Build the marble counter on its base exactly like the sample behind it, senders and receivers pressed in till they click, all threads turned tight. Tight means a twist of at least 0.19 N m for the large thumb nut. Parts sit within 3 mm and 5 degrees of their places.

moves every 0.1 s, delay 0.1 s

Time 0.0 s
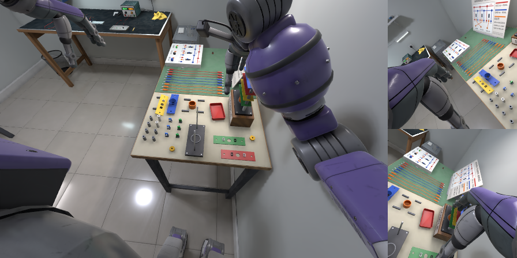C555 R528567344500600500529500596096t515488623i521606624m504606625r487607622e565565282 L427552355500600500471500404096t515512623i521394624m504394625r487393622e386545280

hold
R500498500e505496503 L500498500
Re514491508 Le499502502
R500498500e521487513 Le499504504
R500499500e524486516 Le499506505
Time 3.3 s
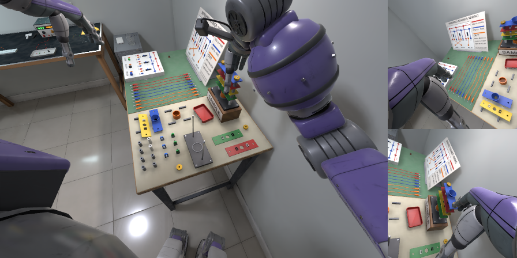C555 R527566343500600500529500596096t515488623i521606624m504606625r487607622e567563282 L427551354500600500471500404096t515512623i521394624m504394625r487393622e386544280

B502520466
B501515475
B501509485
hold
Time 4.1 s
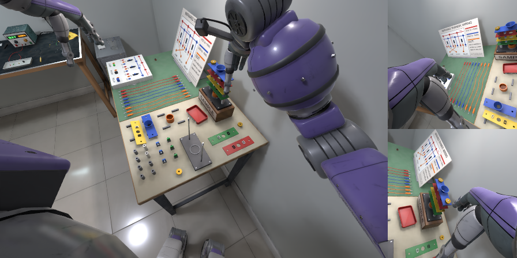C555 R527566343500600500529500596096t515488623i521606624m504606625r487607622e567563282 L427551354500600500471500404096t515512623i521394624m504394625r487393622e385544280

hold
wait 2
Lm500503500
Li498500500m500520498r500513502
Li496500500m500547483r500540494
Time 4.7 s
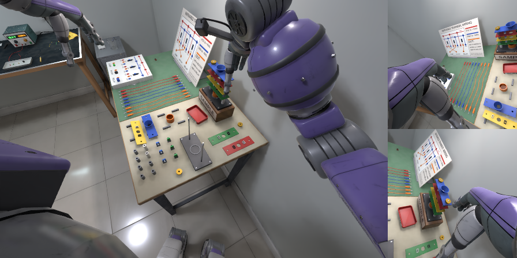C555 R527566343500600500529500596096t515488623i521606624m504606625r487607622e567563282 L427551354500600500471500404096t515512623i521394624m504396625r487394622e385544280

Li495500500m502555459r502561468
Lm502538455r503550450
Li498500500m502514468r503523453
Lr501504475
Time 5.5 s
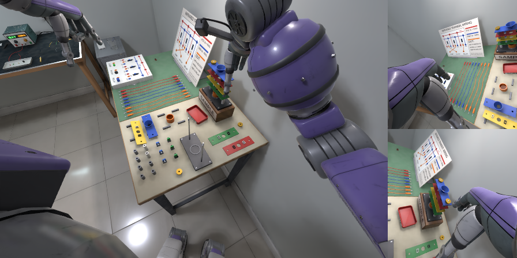C555 R527566343500600500529500596096t515488623i521606624m504606625r487607622e567563282 L427551354500600500471500404071t515512623i515395624m506456575r490460567e385544280

R525515476500495502500e547501478 L517529506500505502500t500485501i500515501
R531518470501493503500e558499468 L523537509501506502500i500512500
R534521466500492504500e561498459 L526543510501507502500t500490500i500510500
R535522464500492504500e554503452 L527546509501507502500t500495500i500505500
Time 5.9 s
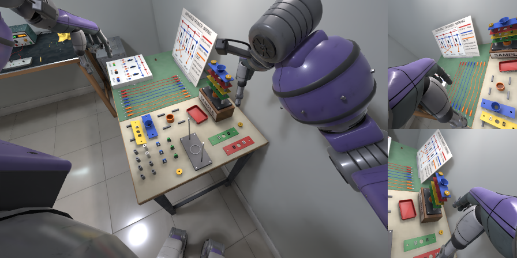C555 R537572332498600501521499598096t515488623i521606624m504606625r487607622e590563269 L434564357498600500464500407047t515496625i516413626m506456575r490460566e388552281

R535522464500492504500 L527546509502507502500t500495500i500504500
R535522464500492503500 L527546509502507502500t500496500
R534521466499492503500 L526544509501508502500i500504500
R535521466499492503500e531498434 L526545510501508502500t500501500i499500500
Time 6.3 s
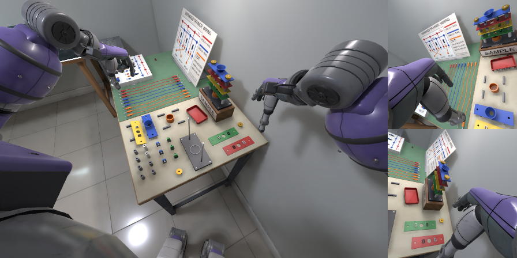C555 R551581317493600501510499600096t515488623i521606624m504606625r487607622e607565245 L445583361495600503455500411038t515490625i516418626m506456575r490460566e395562283

R535522465500492504500 L526546510502507502500t499500500
R535522464500492504500 L526546509502507502500t500499500
R535522464499492503500 L527546509502507502500
R534521466499493503500 L526545510502507502500
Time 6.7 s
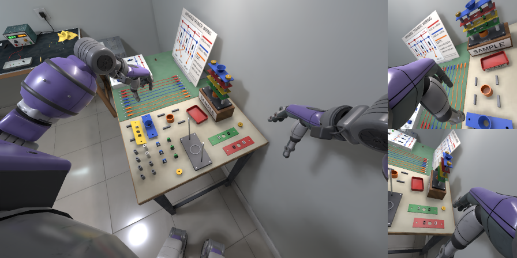C555 R565590303488599500498500600096t515488623i521606624m504606625r487607622e617556216 L456602365492600505445500416037t515489625i515418626m506456575r490460566e403571285

R531519470500493503500 L526546510501508502500
R527516474500494503500 L526545509502508502500
R522513479500495502500 L523541508502506502500
R518511483499496502500 L518535507502505501500
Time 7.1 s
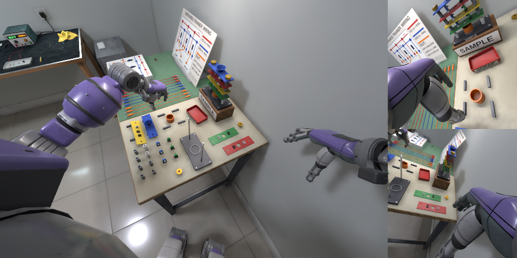C555 R577597290484599498488500599096t515488623i521606624m504606625r487607622e622533201 L467621369490599508437500423037t515489625i515418626m506456575r490460566e413579287

R512507489 L512526505
R505503495 L507519503501502500500
R500500499500500500500 L503511501
hold
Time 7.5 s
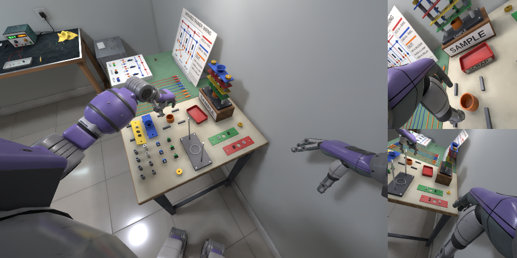C555 R581600286483598497486500599096t515488623i521606624m504606625r487607622e622526200 L471631370490599509433500425037t515489625i515418626m506456575r490460566e418581287

R500500500 L500501500
hold
hold
L500506500
L500515501
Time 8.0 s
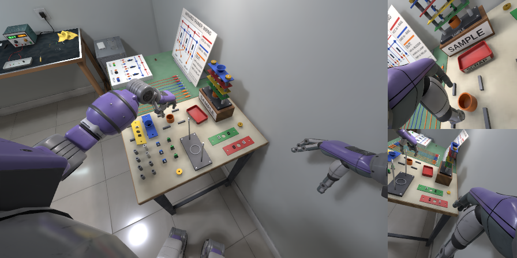C555 R581600286483599497485500599096t515488623i521606624m504606625r487607622e622526200 L471632370490599510433500425037t515489625i515418626m506456575r490460566e418582287

L501522501
L501523502
L501520501500500501500
L500516500
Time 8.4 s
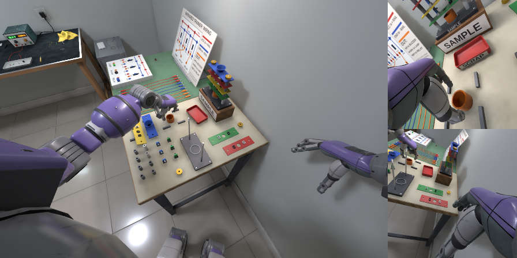C555 R581600286483599497486500599096t515488623i521606624m504606625r487607622e622526200 L471640371490599509434500425037t515489625i515418626m506456575r490460566e421584287

L500509500500500500500
L499504500
L500501500
hold
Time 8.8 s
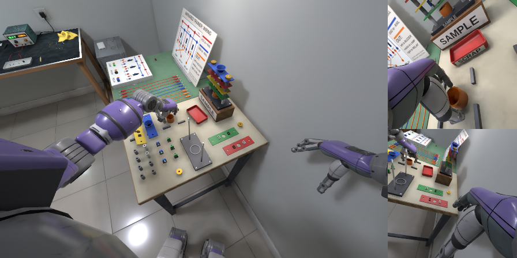C555 R581600286483599497486500599096t515488623i521606624m504606625r487607622e622526200 L471644371489599509433500425037t515489625i515418626m506456575r490460566e422584287

Li501501500
Lt500496500i501505500
L501499500i500505500
Lt500496500i500505500
Lt500496500i500505500
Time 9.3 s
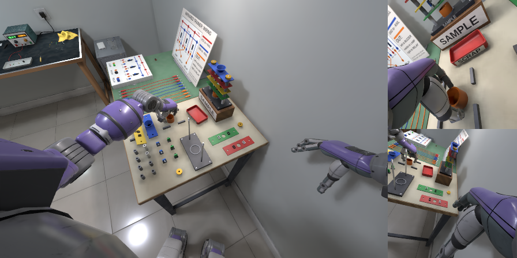C555 R581600286483599497486500599096t515488623i521606624m504606625r487607622e622526200 L472643371489599509434500425031t515485625i515423626m506456575r490460566e422584287

Lt500496500i500505500
Lt500496500i500505500
Lt500496500i500506500
Lt500495500i500506500
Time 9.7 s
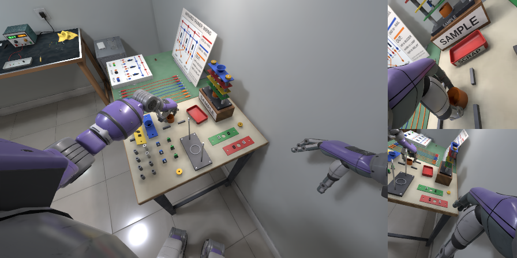C555 R581600286483599497486500599096t515488623i521606624m504606625r487607622e622526200 L472643371489599509434500425024t515481625i515428626m506456574r490460566e422584287

Lt500498499i500503499
Lt500492498i501507498m500500498r500500498
Lt500487497i501513497m500500497r500500497
L500492500t501485497i502514497m500500497r500500497
L499480499t501485497m500500497r500500497
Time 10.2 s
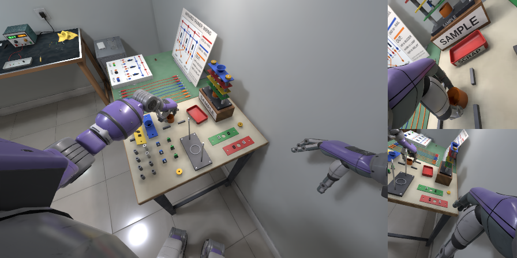C555 R581600286483599497486500599096t515488623i521606624m504606625r487607622e622526200 L472643371489599509434500425022t515480624i515430625m506456573r490460564e422584287

L494472488i502514496m500500497r500500497
L488471472m500500497r500500497
L486477458m500500497r500500497
L491484452
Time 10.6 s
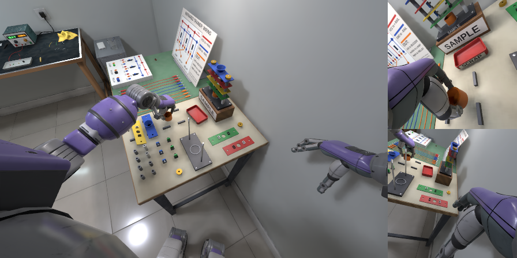C555 R581600286483598497486500599096t515488623i521606624m504606625r487607622e621526200 L469634366489599510434500425021t515479624i516430625m506456569r490460561e414582283

L499490448i501514497m500500497r500499497
L506494446
L513498446m500500497
L518500448r500499499
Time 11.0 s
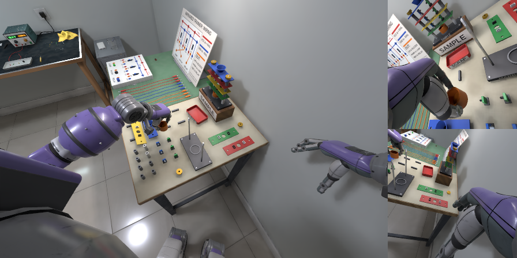C555 R581600286483598497486500599096t515488623i521606624m504606625r487607622e622526200 L468628343489599510434500425021t515479624i515430625m506456565r490459557e402581268

L523502450
L527503454m500499499r500498499
L535506461
L542508471
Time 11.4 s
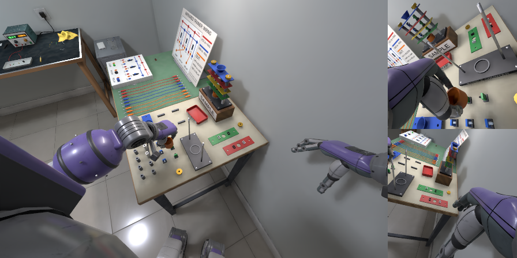C555 R581600286483599497486500599096t515488623i521606624m504606625r487607622e622526200 L478629322490599510434500425022t515479624i515430625m506455563r490457556e405587259

L547509489
L547509509
L538509522
L529509525
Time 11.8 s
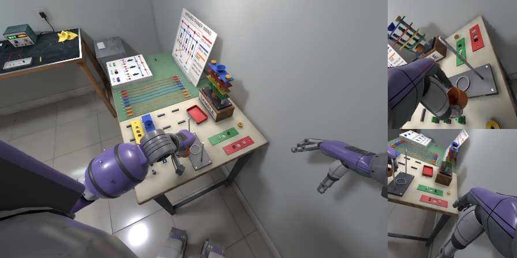C555 R581600286483599497486500599096t515488623i521606624m504606625r487607622e622526200 L496633320489599509434500425022t515479624i515430625m506455563r490457556e422596262

L517511519
L508513509
L501511502
L500505500
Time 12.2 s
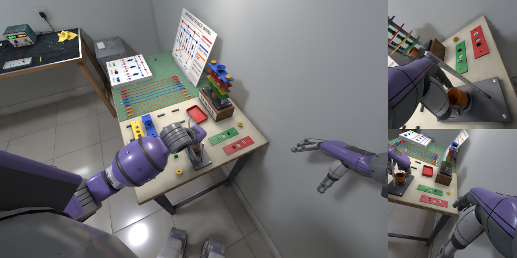C555 R581600286483599497486500599096t515488623i521606624m504606625r487607622e622526200 L503638326489599509434499425022t515479624i515430625m506455563r490457556e428598265

hold
hold
L500500500
L500503500501500499500
L500505501
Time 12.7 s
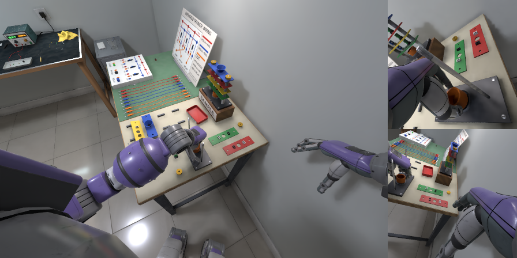C555 R581600286483599497486500599096t515488623i521606624m504606625r487607622e622526200 L503638326489599509434500425022t515479624i515430625m506455563r490457556e428598265

L499506500
L500506500
L500500500
hold
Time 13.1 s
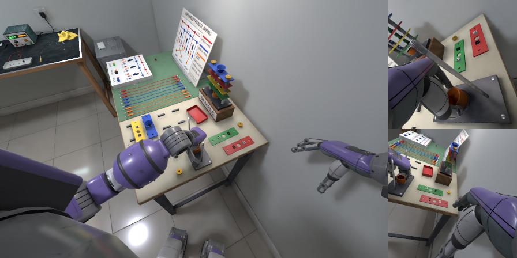C555 R581600286483599497486500599096t515488623i521606624m504606625r487607622e622526200 L503640326490599510433501425022t515480624i515431625m506455563r490457556e428598264

hold
hold
hold
hold
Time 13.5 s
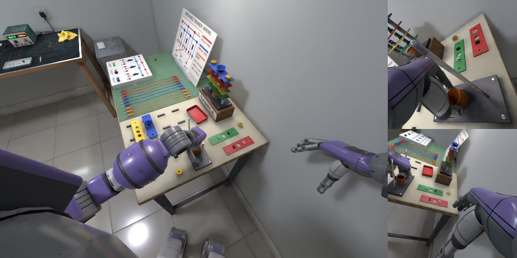C555 R581600286483599497486500599096t515488623i521606624m504606625r487607622e622526200 L503640326490599510434501425022t515480624i515430625m506455563r490457556e428598264

L500498500
L500496500
hold
hold
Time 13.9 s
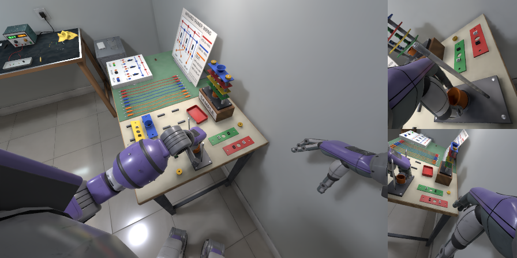C555 R581600286483599497486500599096t515488623i521606624m504606625r487607622e622526200 L503639326490599510433501425022t515480624i515430625m506455563r490457556e428598264

hold
hold
L500502500500500501500
L500505500
L500506500t500485497
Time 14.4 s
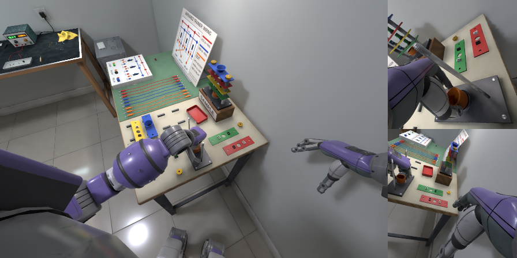C555 R581600286483599497486500599096t515488623i521606624m504606625r487607622e622526200 L503639326489599510434500425022t515480624i515430625m506455563r490457556e428598264

L500506500
L500499500
hold
hold
